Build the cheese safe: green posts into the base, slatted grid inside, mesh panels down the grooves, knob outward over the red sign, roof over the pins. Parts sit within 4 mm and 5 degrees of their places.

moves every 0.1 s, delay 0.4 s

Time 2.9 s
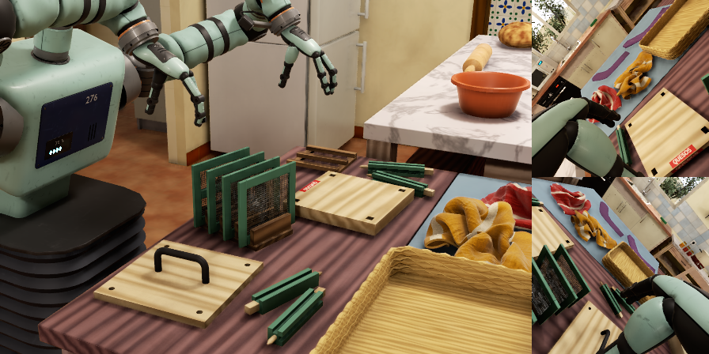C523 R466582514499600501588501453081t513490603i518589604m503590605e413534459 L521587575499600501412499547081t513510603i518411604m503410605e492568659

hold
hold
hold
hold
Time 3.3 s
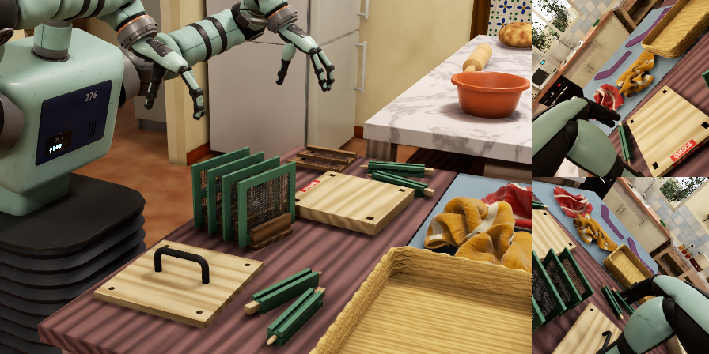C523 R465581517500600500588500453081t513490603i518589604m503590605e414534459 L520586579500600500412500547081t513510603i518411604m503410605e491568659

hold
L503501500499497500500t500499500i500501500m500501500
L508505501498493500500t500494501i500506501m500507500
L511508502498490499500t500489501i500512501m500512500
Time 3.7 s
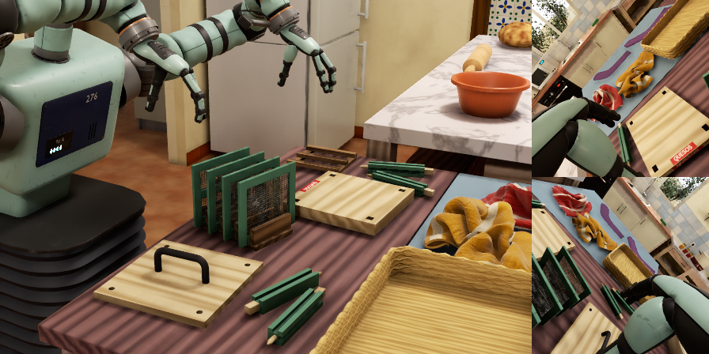C523 R465581516500600500588500453081t513490603i518589604m503590605e414534459 L521586578500600500412500547081t513510603i518411604m503410605e491568659

L513509503497487499500t500485501i500514501m500512500
L516511504496485499500t500487500i500512500m500512500
L519513504496483499500t500488500i500511500m500512500
L520514504496482498500t500488500i500511500m500512500
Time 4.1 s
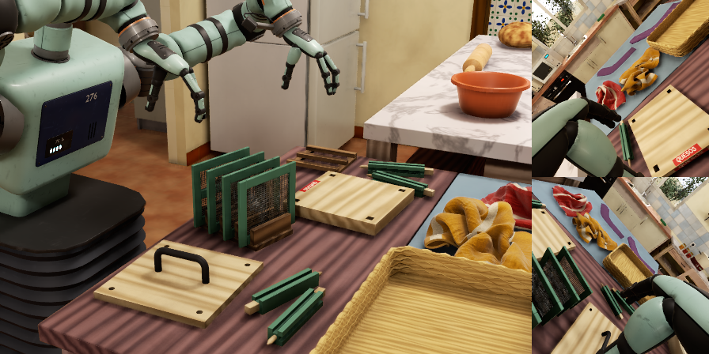C523 R465581516500600500588500453081t513490603i518589604m503590605e414534459 L524589579500600498408501538076t513505604i518417605m503417605e491568659

L520514504496482498500t500494500i500504500m500510500
L519514504496483499500t500495500i500505500m500505500
L518513504496483499500t500500499i500501500m500501500
L519513505496483498500t500493499i500507499m500502499
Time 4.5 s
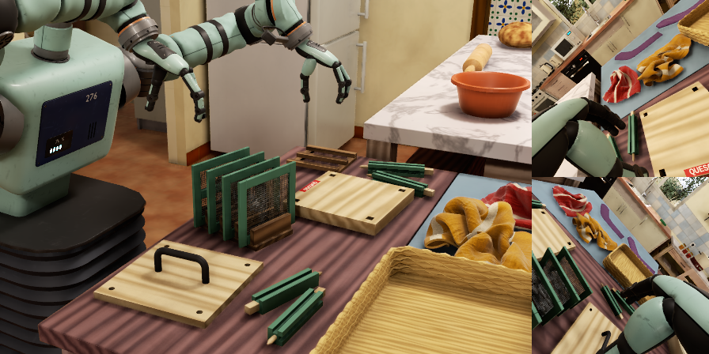C523 R465581516500600500588500453081t513490603i518589604m503590605e414534459 L533595580503600492401504513045t513490605i518432606m504431605e492571658

L519514504496483498500t500499500i500502500m500502500
L519514504496482499500t500496500i500504500
L519513504495482499500t501488498i500508498m500505499
L519513504495483498500t500500501i500499500m499500500
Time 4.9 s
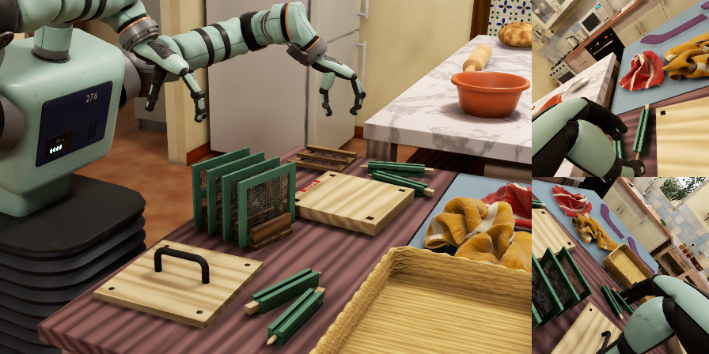C523 R465581516500600500588500453081t513490603i518589604m503590605e414534459 L541601582506599487401505490037t513486604i518436606m504436605e494573657

L519513504496483498500m500499500
L519513504496483499500t499506501
L519514504496483499500
L518514503496483498500
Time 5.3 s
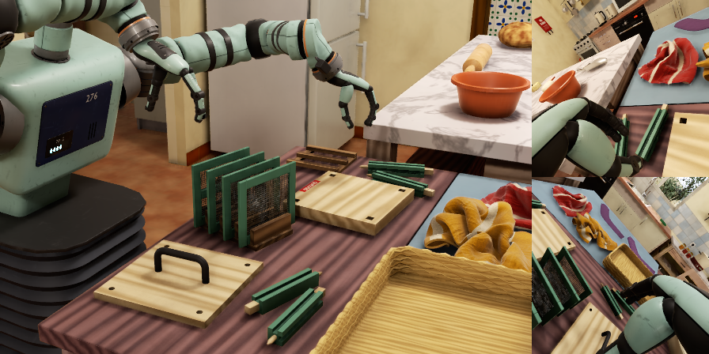C523 R465581516500600500588500453081t513490603i518589604m503590605e414534459 L552609584512598482408504460023t513477603i518443604m503440605e498578652

L516515503497484498500t500501500
L514518503497487499500
L510520502498490499500
L505518501499494499500
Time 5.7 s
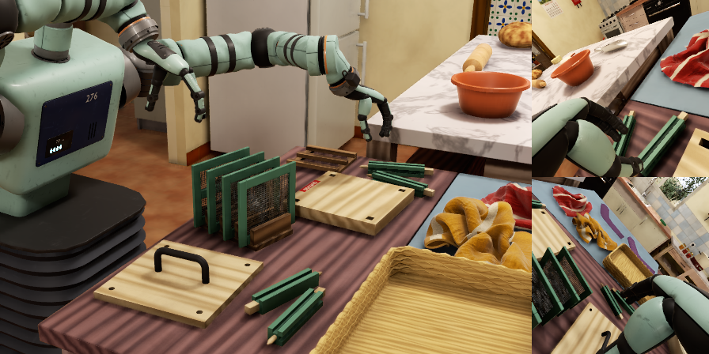C523 R465581516500600500588500453081t513490603i518589604m503590605e414534459 L561616586519596480422502437033t513483605i518438605m504438605e501582647

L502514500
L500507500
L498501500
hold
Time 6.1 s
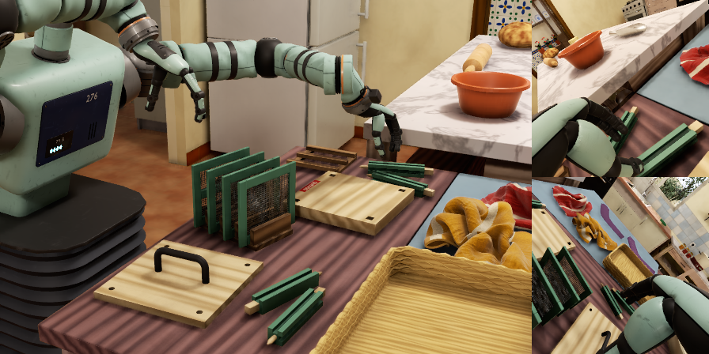C523 R465581516500600500588500453081t513490603i518589604m503590605e414534459 L566624587523595480433500426033t513483605i518438605m504438605e503586644

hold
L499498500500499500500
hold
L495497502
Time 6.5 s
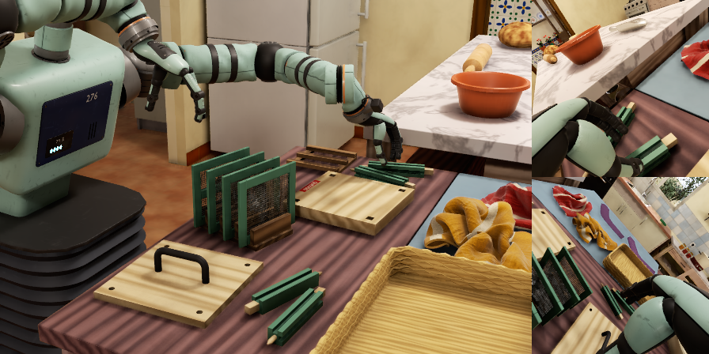C523 R465581516500600500588500453081t513490603i518589604m503590605e414534459 L567627587523595480433500425033t512483605i518438605m504438605e503588643

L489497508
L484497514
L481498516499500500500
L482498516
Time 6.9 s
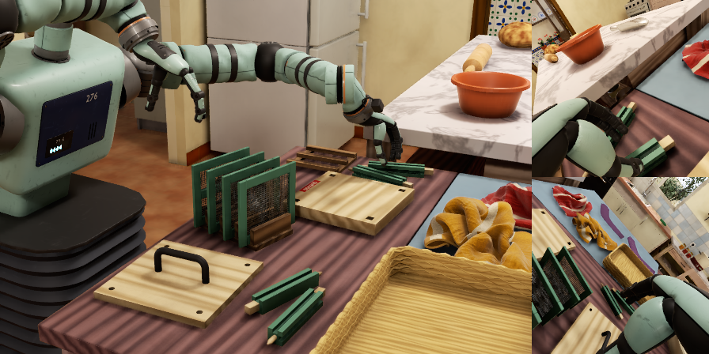C523 R465581516500600500588500453081t513490603i518589604m503590605e414534459 L566627587523595480434500425033t512483605i518438605m504438605e503588644

L486498513
L491498508
hold
hold
